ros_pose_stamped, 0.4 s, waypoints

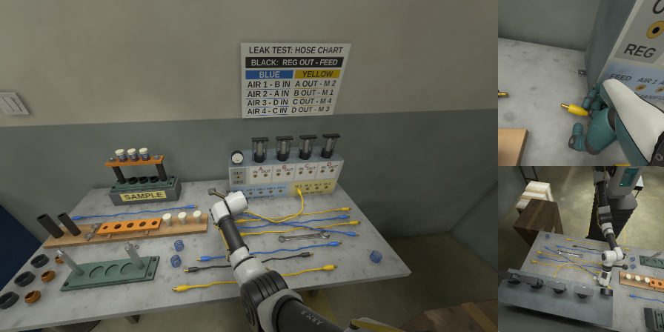R 671 -161 849, 24 31 -92, 82 -58 2, 17, tips 17 24 107, 17 68 107, 6 44 74, -10 40 66, -22 39 59. Base. Head -22 33. Camera 79 -36 1499, 77 -31 -56, -38 -93 1
pose: {position: {x: 0.6709, y: -0.1613, z: 0.8486}, orientation: {x: -0.868, y: -0.453, z: -0.184, w: 0.085}}
gripper: {position: 0.0167}
thumb: {thumb_x: 0.0173, thumb_y: 0.0239, thumb_z: 0.1067}
index: {index_x: 0.0172, index_y: 0.0675, index_z: 0.1072}
middle: {middle_x: 0.0064, middle_y: 0.0436, middle_z: 0.0743}
ring: {ring_x: -0.0097, ring_y: 0.0404, ring_z: 0.0657}
little: {little_x: -0.0217, little_y: 0.0392, little_z: 0.0594}
base: {forward: 0.0000, left: 0.0000, turn_left: 0.000}
head: {pan: -0.385, tilt: 0.578}

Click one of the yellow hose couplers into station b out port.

pose: {position: {x: 0.6701, y: -0.1573, z: 0.8381}, orientation: {x: -0.866, y: -0.457, z: -0.178, w: 0.093}}
gripper: {position: 0.0194}
thumb: {thumb_x: 0.0173, thumb_y: 0.0237, thumb_z: 0.1067}
index: {index_x: 0.0161, index_y: 0.0731, index_z: 0.1084}
middle: {middle_x: 0.0065, middle_y: 0.0437, middle_z: 0.0737}
ring: {ring_x: -0.0098, ring_y: 0.0404, ring_z: 0.0654}
little: {little_x: -0.0216, little_y: 0.0392, little_z: 0.0595}
base: {forward: 0.0003, left: -0.0001, turn_left: 0.000}
